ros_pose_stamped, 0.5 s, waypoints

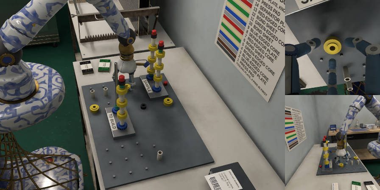R 503 119 46, 0 0 -100, -66 -75 0, 55, tips 0 -35 147, 32 18 147, -30 17 147. Base. Camera 313 -898 913, 19 72 -67, 97 -22 4
pose: {position: {x: 0.5030, y: 0.1192, z: 0.0459}, orientation: {x: 0.935, y: -0.354, z: 0.001, w: 0.002}}
gripper: {position: 0.0550}
thumb: {thumb_x: 0.0000, thumb_y: -0.0353, thumb_z: 0.1466}
index: {index_x: 0.0316, index_y: 0.0179, index_z: 0.1467}
middle: {middle_x: -0.0303, middle_y: 0.0173, middle_z: 0.1469}
base: {forward: 0.0000, left: 0.0000, turn_left: 0.000}

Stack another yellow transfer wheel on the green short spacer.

pose: {position: {x: 0.5029, y: 0.1184, z: 0.0297}, orientation: {x: 0.935, y: -0.354, z: 0.002, w: 0.001}}
gripper: {position: 0.0361}
thumb: {thumb_x: 0.0000, thumb_y: -0.0256, thumb_z: 0.1466}
index: {index_x: 0.0235, index_y: 0.0131, index_z: 0.1467}
middle: {middle_x: -0.0211, middle_y: 0.0118, middle_z: 0.1470}
